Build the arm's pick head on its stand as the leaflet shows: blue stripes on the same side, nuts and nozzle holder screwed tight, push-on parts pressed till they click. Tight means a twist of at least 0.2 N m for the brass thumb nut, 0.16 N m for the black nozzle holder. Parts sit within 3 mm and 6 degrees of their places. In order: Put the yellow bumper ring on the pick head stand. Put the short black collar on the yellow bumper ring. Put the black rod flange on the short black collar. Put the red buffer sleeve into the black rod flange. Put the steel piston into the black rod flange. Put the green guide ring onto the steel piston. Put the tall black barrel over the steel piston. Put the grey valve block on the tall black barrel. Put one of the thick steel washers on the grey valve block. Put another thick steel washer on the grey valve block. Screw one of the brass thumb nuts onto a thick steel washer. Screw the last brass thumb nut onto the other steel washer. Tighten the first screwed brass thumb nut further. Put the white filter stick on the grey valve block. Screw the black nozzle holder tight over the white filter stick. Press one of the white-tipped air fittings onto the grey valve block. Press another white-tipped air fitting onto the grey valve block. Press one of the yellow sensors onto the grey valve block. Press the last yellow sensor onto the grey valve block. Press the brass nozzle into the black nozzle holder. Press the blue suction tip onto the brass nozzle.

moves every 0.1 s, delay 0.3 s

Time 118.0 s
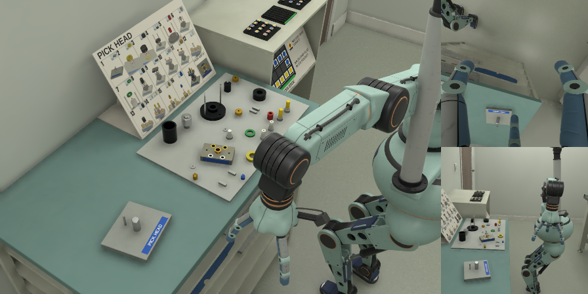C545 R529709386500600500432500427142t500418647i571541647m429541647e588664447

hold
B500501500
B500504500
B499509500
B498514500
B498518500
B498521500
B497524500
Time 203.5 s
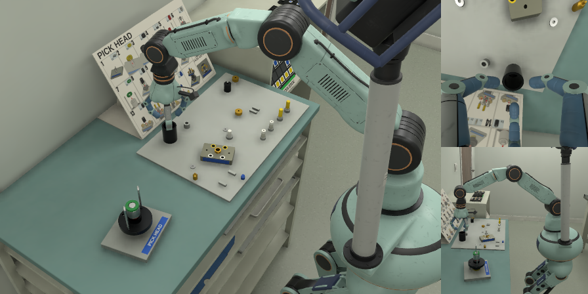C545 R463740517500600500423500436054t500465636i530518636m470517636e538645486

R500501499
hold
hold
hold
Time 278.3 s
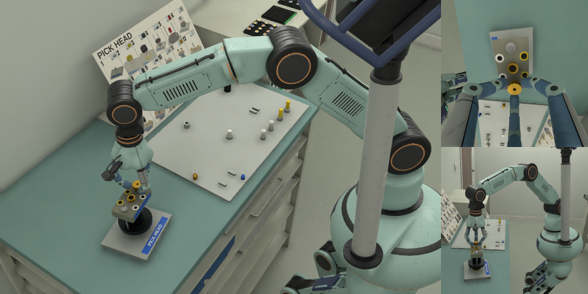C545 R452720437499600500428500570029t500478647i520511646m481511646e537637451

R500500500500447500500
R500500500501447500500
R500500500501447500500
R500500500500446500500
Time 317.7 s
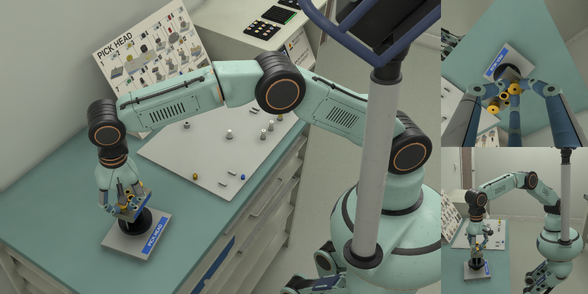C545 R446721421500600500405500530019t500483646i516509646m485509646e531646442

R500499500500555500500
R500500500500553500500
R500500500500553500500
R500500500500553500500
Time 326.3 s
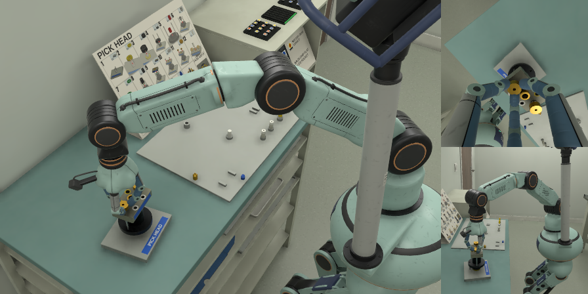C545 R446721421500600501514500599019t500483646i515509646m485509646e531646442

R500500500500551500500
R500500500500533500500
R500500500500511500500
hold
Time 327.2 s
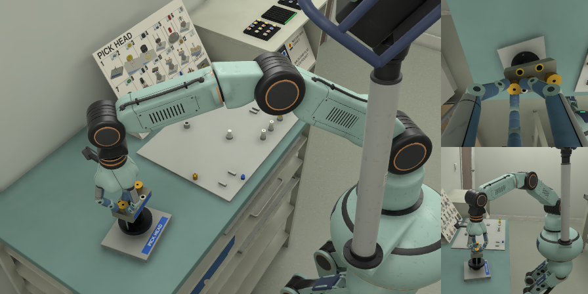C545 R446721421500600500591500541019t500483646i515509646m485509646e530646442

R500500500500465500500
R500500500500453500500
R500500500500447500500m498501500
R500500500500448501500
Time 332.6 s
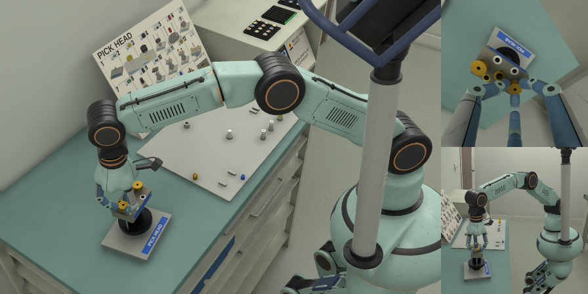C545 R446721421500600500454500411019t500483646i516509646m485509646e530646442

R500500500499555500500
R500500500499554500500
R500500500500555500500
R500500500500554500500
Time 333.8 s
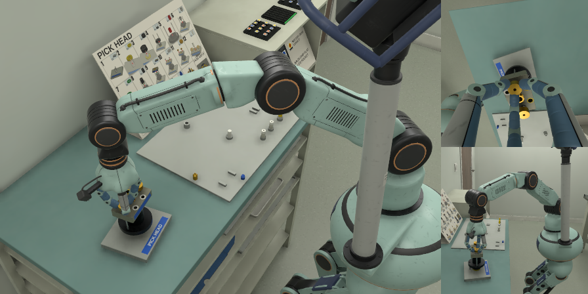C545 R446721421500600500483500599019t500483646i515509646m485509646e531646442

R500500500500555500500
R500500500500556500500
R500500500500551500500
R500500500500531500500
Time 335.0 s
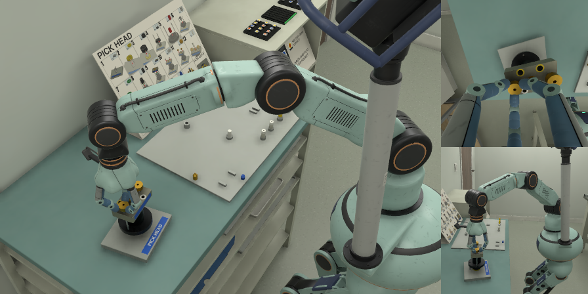C545 R446721421499600500591500542020t500482646i515509646m484509646e531646442

R500500500501453500500
R500500500500448500500t500498500
R500500500500447500500
R500500501500447500500
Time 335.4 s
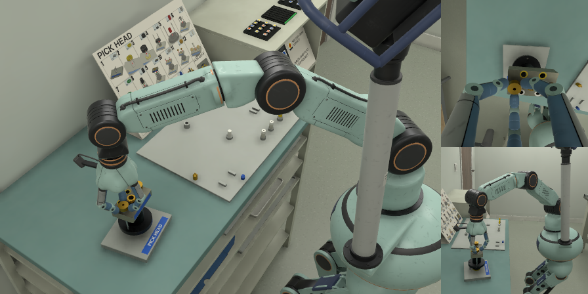C545 R446721421500600500566500575026t500479646i518511646m482510646e531646442

R500500500500446500500i501500500m499500500
R500500500500447500500
R500500500500448500500
R500500500500447500500
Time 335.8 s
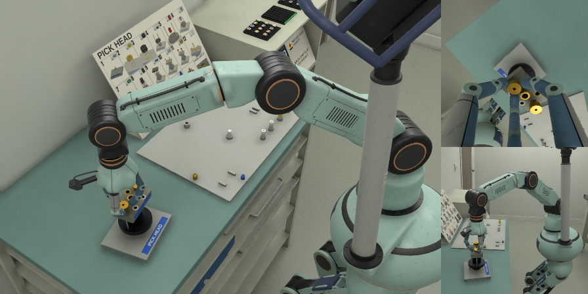C545 R446721421500600500482500598028t500478646i519511646m481511646e531646442

R500500500500446500500
R500500500500447500500
R500500500500447500500i500500501
R500500500500447500500
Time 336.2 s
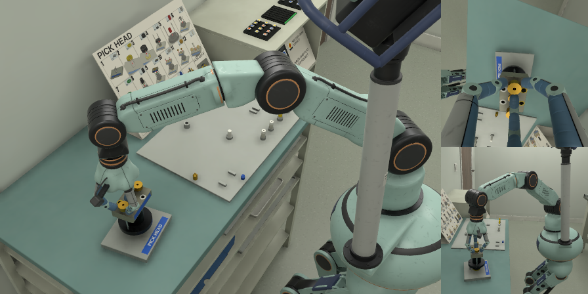C545 R446721421499600500423499564029t500478646i519511646m481511646e531646442

R500500500500448500500
R500500500500448500500
R500500500500447500500
R500500500500446500500
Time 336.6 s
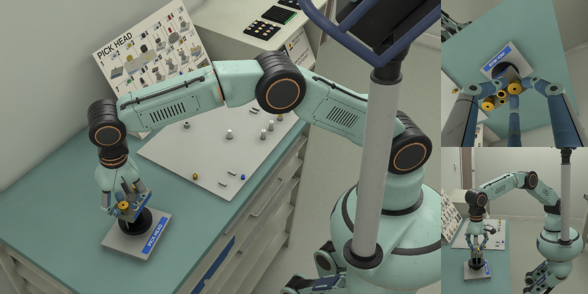C545 R446721421500600500402499480029t500478646i519511647m481511646e531646442

R500500500500447500500
R500500500501447500500
R500500500501448500500
R500500500500447500500
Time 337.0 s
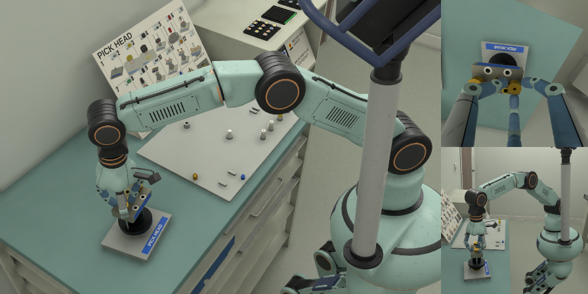C545 R446721421500600499447500415029t500478646i519511647m481511646e530646442

R500500500500447500500
R500500500500447500500
R500500500500448500500
R500500500500447500500
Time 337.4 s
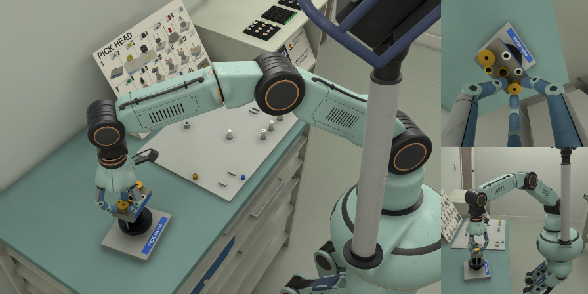C545 R446721421500600500523500403029t500478646i519511647m481511646e530646442

R500500500500447500500
R500500500500447500500
R500501500500451501500
R500500500500470501500
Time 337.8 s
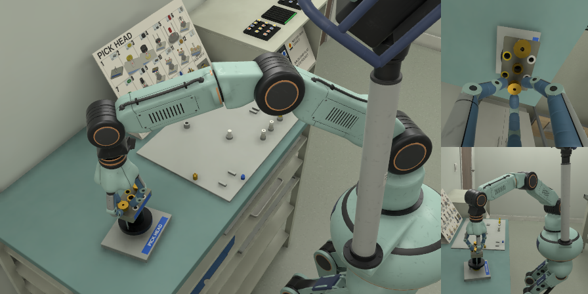C545 R446721421500600500580500440029t500478646i519511647m481511646e530647442

R500500500500489500500
hold
hold
Rt500505500i495497500m504498500
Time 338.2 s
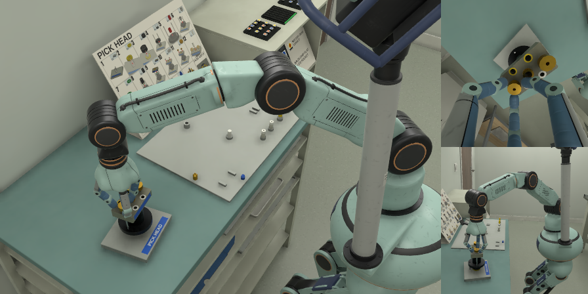C545 R446721421500600501600500493029t500478646i519511647m481511646e531646442

hold
Rt500505500i495497499m504498500
Rt500501500i498499499m501500500
Rt500504498i494497497m505497497
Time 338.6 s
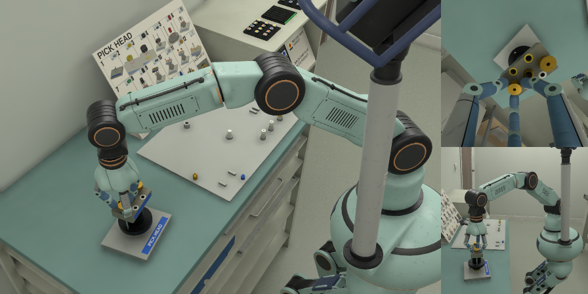C545 R446721421500600500600500493022t500481647i516509647m483510646e530646442

Rt500507496i490494495m509495495
R500500500500503500500t500508496i488493494m511494494
R500499500500522500500
R500499500500542500500i489494494m510495495
R500499500500550500500
R500499500500551500500m509494496
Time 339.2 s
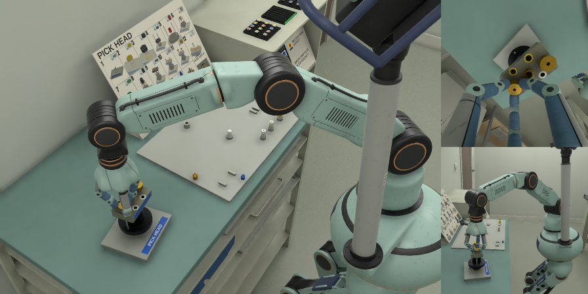C545 R446721421500600500599500487019t500483646i515508647m484509646e530646442

R500499500500552500500
R500499500500553500500
R500500500500552500500
R500500500500553500500
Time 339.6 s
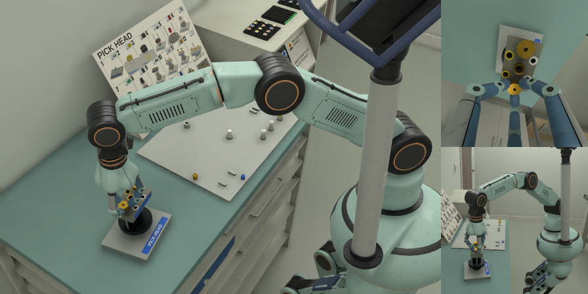C545 R446721421500600500564500423019t500483646i515508646m484509646e530646442

R500499500500552500500
R500499500500552500500
R500499500500553500500
R500499500499552500500
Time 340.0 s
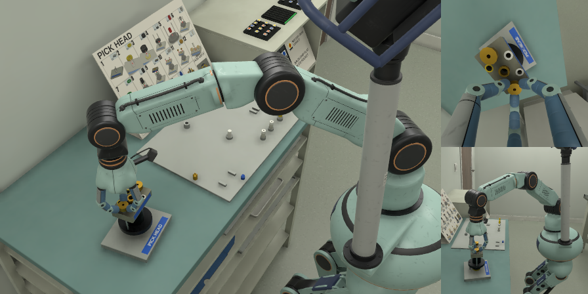C545 R446721421500600500490500401019t500483646i515508646m484509646e530646442

R500500500499552500500
R501499500500552500500
R500499500500552500500i488496495m508493496
R500500500500553500500t500505498i490499496m504494497
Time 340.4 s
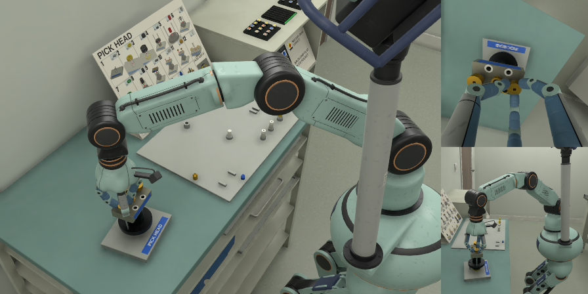C545 R446721421500600500422500437019t500482646i516508646m485509646e530646442

R500500500500553500500
R500499500500553500500
R500500500500552500500i490501497m505492497
R500500501500553500500t500506498i489501497m506490496
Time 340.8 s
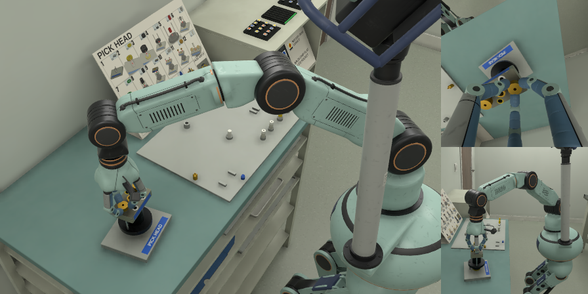C545 R446721421500600500400500501019t500482646i517507647m485509646e530646442

R501500501499553500500t500507497i489500496m508490495
R501500500499551500500m509490495
R500500500500548500500m510491494
R500500500500541500500
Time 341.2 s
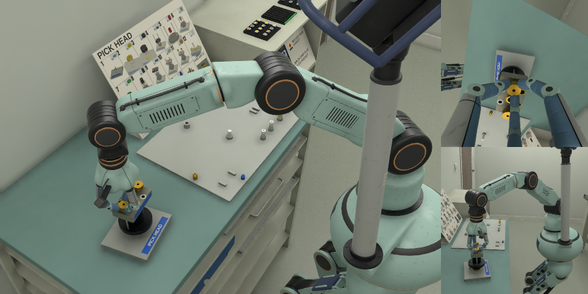C545 R446721421500600500430499572019t500483646i514507646m483510646e530646442

R500500500500534500500t500505497i491501496m507491495
R501500500500531500500t500504498i493503497m505492496
R501500500500528500500
R500500500500528500500m506491496
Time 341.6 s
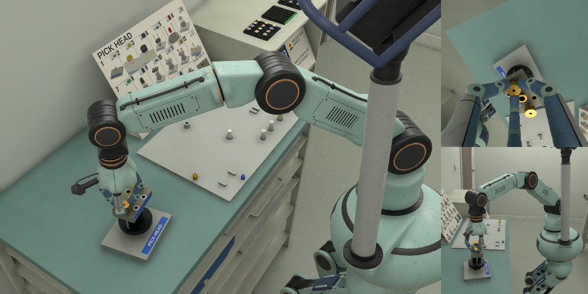C545 R446721421499600500500500600018t500483646i514507646m483510646e531646442

R500500500500528500500t500505498i492502498
R501500500500526500500t500506498i491501497m507490495
R501499500500516500500t500507497i489501496m508489494
Rm509489494
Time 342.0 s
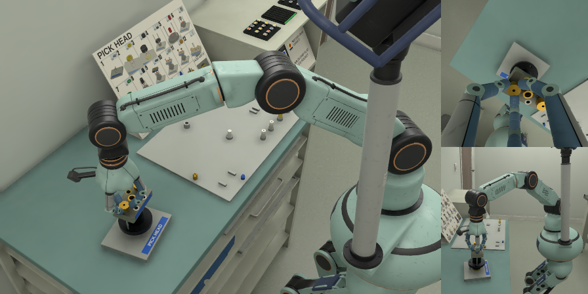C545 R446721421499600500537500593019t500483646i514507646m483510646e531646442

R500500499
hold
hold
Rt500506498i492499497m508492496
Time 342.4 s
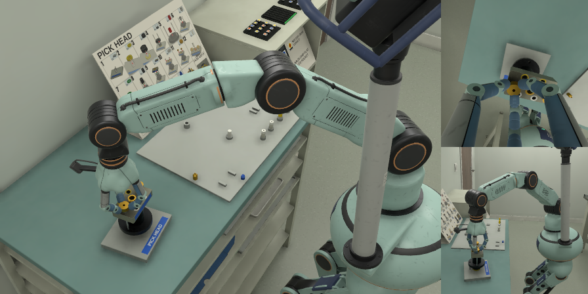C545 R446721422499600500558500581019t500483646i514507646m484510646e531646442

R500499500500497500500t500502499i496500499m503496498
R500500500500489500500t500499500i501500500m499500500
R500500500500480500500t500497500i502502500m497501500
R501500500500470500500
R501501500500465500500
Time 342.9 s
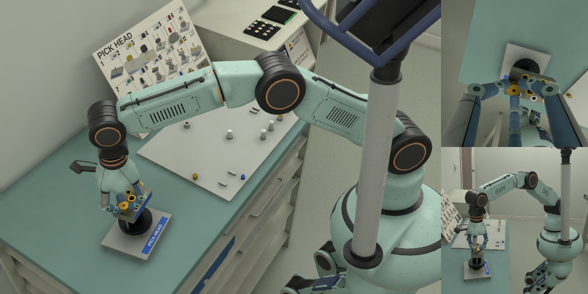C545 R446721421499600500554500584020t500482646i515507646m483510646e531646442

R500501500500476500500m501500500
hold
hold
hold
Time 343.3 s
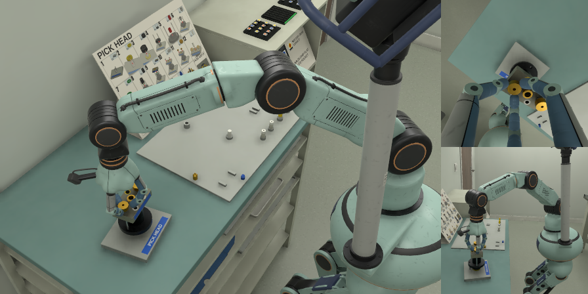C545 R446721421499600500514500599025t500480646i517510646m481511646e531646442

hold
Rt500504501i497498501m503498501
hold
Rt500502500i501500500m503498500
R500500500t500504498i495497497m504497498
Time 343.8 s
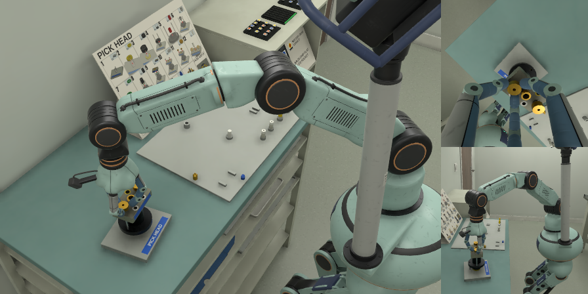C545 R446721421499600500512500599023t500481646i516509646m483510646e531646442

Rt500511495i486492492m512493493
Rt500516492i479488488m519489489
R500500500500501500500t500513494i483490491m515491491
R500499500500503500500m515491491
R500499500500505500500
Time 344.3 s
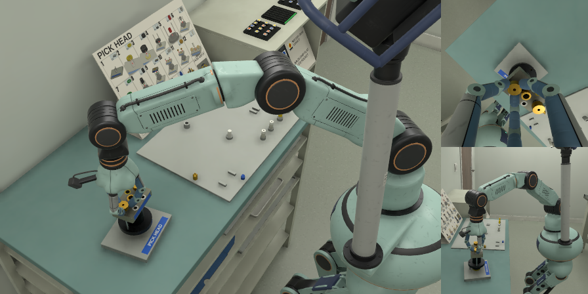C545 R446722421499600500512500599019t500483646i514509646m485509646e531646442

R500500500500506500500t500513494i483490490m516491491
R500499500500505500500t500513493i482490489
R500499500500505500500t500514493m516490490
R500500500500506500500t500515492i479489487m518488489
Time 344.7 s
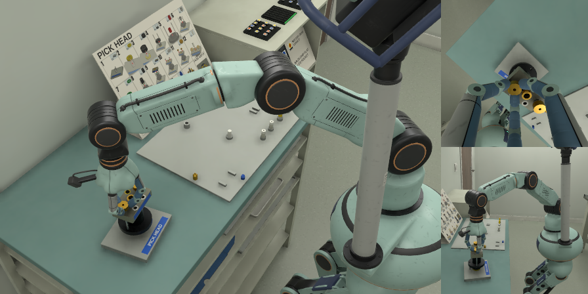C545 R446722421499600500518500598018t500483646i515508646m485509646e531646442

R500499500500506500500t500517491i477488485m520487487
R500499500500505500500
R500499500500505500500i476488485
R500499500500506500500
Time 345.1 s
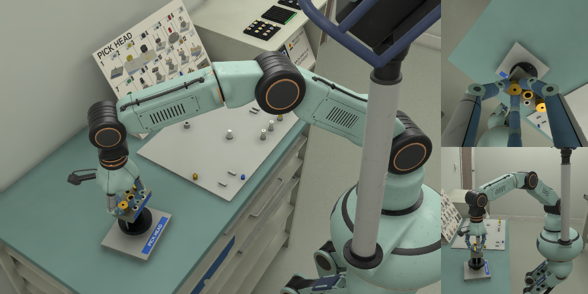C545 R446722421499600500525500597018t500483646i515508646m486509646e531646442

R500499500500506500500
R500499500500506500500
R500499500500505500500i476490486m518486488
R500499500500505500500
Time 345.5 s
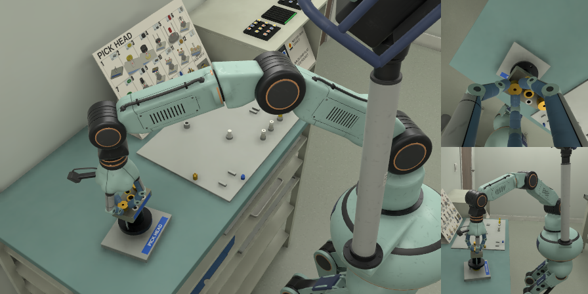C545 R446722421499600500533500594018t500483646i516507646m487510646e531646442

R500499500500506500500
R500499500500506500500
R500499500500506500500
R500499500500505500500i475490485m517485488
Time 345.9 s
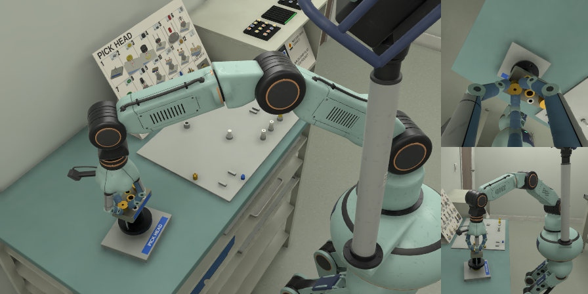C545 R446722421499600500541500591018t500483646i516507646m487510646e531646442

hold
hold
hold
hold
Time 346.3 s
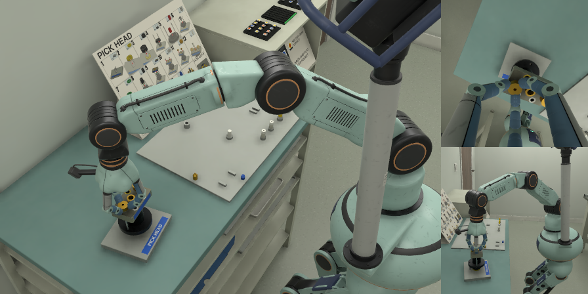C545 R446722421499600500546500589018t500483646i516507646m487510646e531646442

hold
Rt501517491i474491485
hold
hold
R500498500500505500500
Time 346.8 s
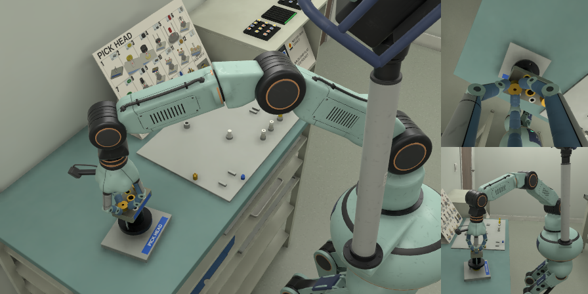C545 R446722421499600500546500589018t500483646i516508646m486509646e531646442

R500498500500510500500
R500499500500512500500
R500499500500512500500
R501499500500512500500
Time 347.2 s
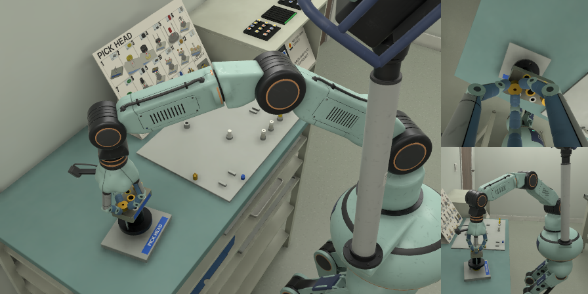C545 R446721421499600500552500585018t500483646i515508646m486509646e531646442

R501499500500512500500
R500499500500512500500
R500499500500512500500
R500499501500512500500
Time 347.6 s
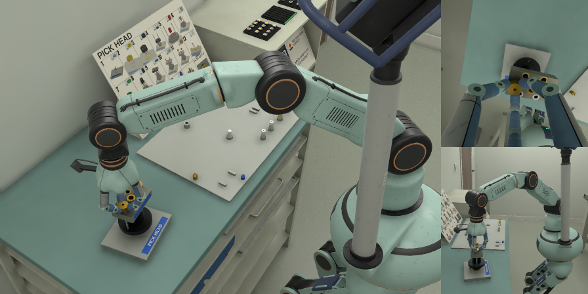C545 R446721421499600500566500575018t500483646i516508646m486509646e531646442

R500498501500511500500
R500499500500507500500
Rt501517491i474491485m517484488
R501499500
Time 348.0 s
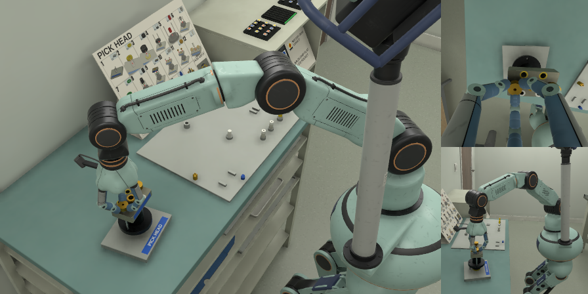C545 R446721421499600501578500563018t500483646i516508646m486509646e531646442

Rt501517491i474492485
Rt501517491
Rt501517491
R500499500500502499500t501517491
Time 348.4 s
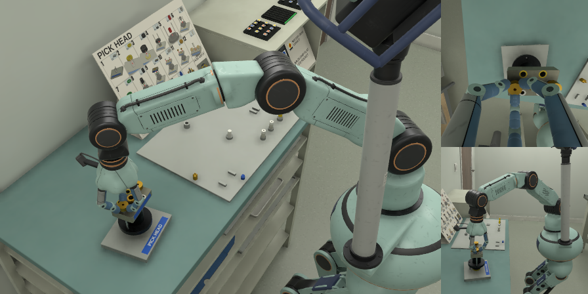C545 R446721421499600501579500561018t500483646i516508646m486509646e531646442

R500499500500505499500t501517491m517485488
R500499500500509500500t501517491
R501499500500511501500t502517491
R500499500500512500500t502517491i473492484
R500499501500512500500t502517491
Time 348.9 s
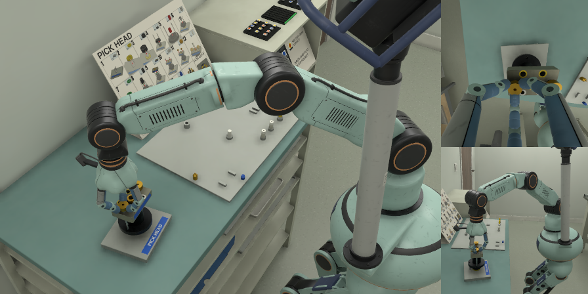C545 R446721421500600501582500558018t500483646i516508646m486508646e530646442

R500499501500511500500t502517491
R501499500500507500500t502517491
Rt502517491
R500499500t502517491
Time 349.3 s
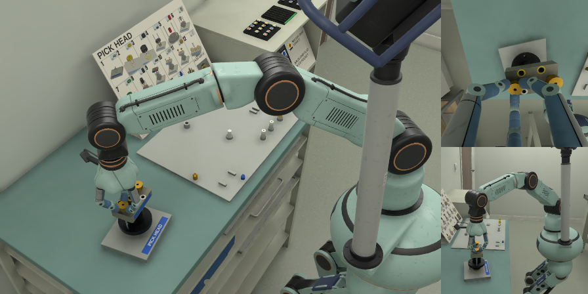C545 R446721421500600501589500545018t500483646i516508646m486509646e530646442

Rt502517491m516486488
Rt502517491
Rt502517491
Rt501513494i480492489m513489492
R501499500500500500500t500504498i492498497m504496498
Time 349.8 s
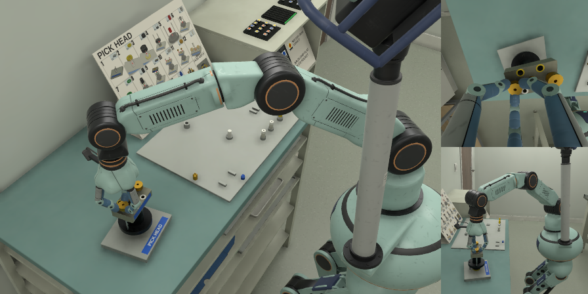C545 R446721421500600501591500540018t500483646i516508646m486509646e530646442

R501499500500498500500t500499500i501501500m499500500
R500499501500490500500t500497500i502502500m497501500
R500498501500480500500t500497500i502502500m497502500
R500498500500467500500
R500499500500457500500i501501500
R500501500500452500500i501501500m499500500
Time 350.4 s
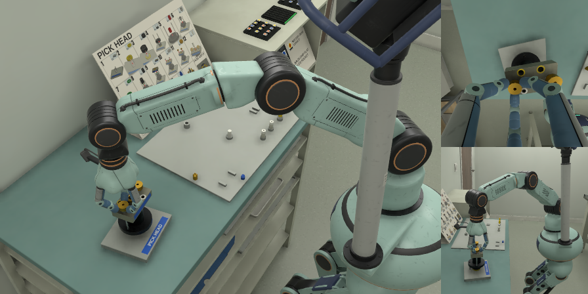C545 R446721421500600501586500550023t500480647i518509647m484510646e531646442

R500501500500452500500t500499500i500501500
R500501500500452500500i500501500m498500500
R500501500500455500500t500499500
R500501500500472500500
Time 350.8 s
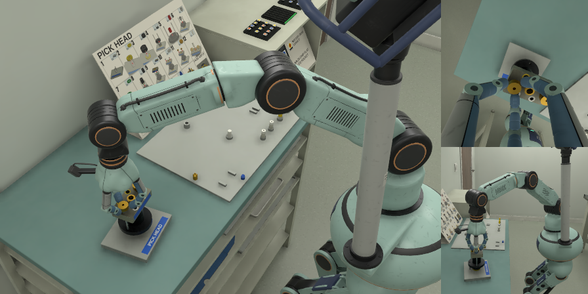C545 R446721421499600501539500592026t500479646i520510647m482511646e531646442

hold
hold
R500500500500500500500
hold
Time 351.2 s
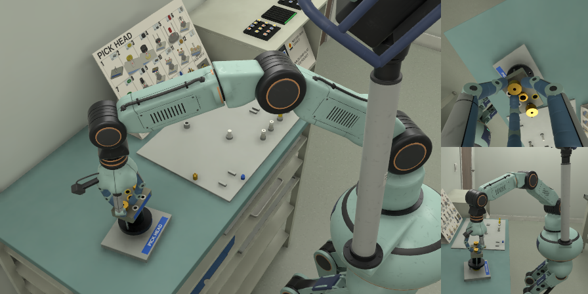C545 R446721421499600500488500599028t500478646i519511647m481511646e531646442

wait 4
R500501500
hold
hold
hold
Rt500505500i495498499m503498500
hold
Rt500505500i495498500m503498501
Rt500499500i501500500m504498500
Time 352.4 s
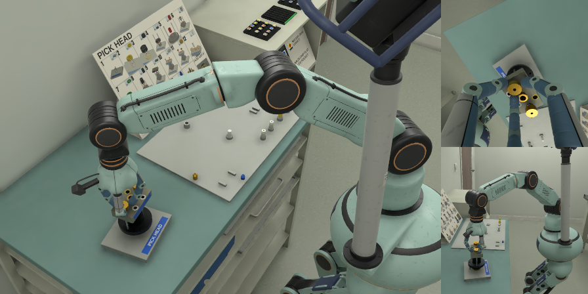C545 R446721421499600500488500599028t500478646i519511647m481511646e531646442

Rt500501500i499499500m501500500
Rt500508497i490494495m508495496
Rt500514493i482490490m514492491
Rt500514493m515491491
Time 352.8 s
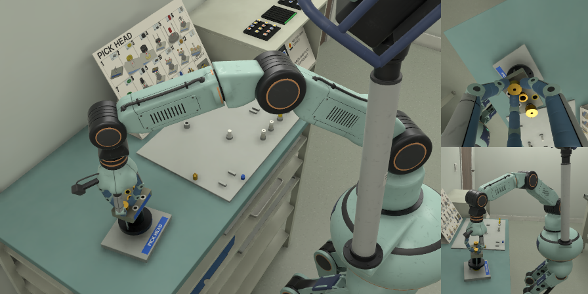C545 R446722421499600500488500599019t500483646i515509646m485509646e531646442

R500499500500501500500
R500499500500503500500t500512494
R500499500500505500500
R500499500500506500500
R500499500500506500500
R500499500500505500500
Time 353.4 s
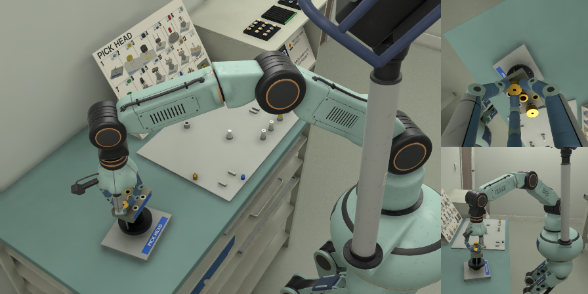C545 R446722421499600500491500600018t500483646i515509646m485509646e531646442

R500499500500505500500
R500499500500506500500t500514493i482490489m515488490
R500499500500506500500t500516492i479489488m516487489
R500499500500505500500t500517491i477488486m518485487
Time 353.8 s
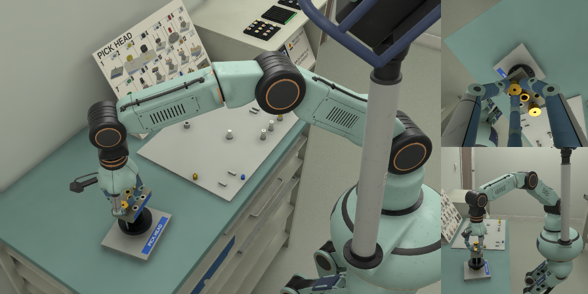C545 R446722421499600500499500600018t500483646i516509646m486510646e531646442

R500499500500505500500
R500499500500506500500
R500499500500506500500m517484488
R500499500500506500500
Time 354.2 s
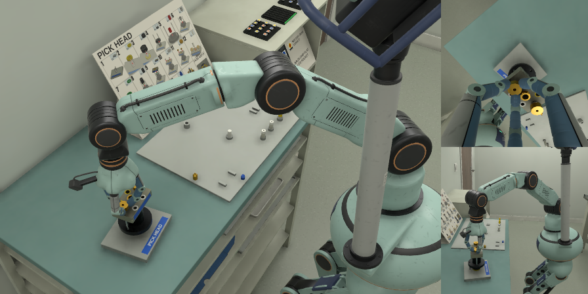C545 R446722421499600500508500600018t500483646i516508646m487510645e531646442

R500499500500506500500i476490486m515483488
R500499500500506500500
R500499500500506500500i475492486
R500499500500505500500
